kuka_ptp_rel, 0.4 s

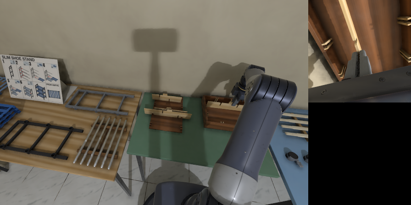R joints 22 62 44 1 74 68, 639 -229 104, 1 1 -100, -100 1 -1, 4. Torso joints 473. Base. Camera 20 165 718, 67 10 -74, 15 -99 0

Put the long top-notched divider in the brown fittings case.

PTP_REL {A1 0.05, A2 0.76, A3 0.35, A4 0.00, A5 -1.11, A6 -0.06}
GRIP(0.3)
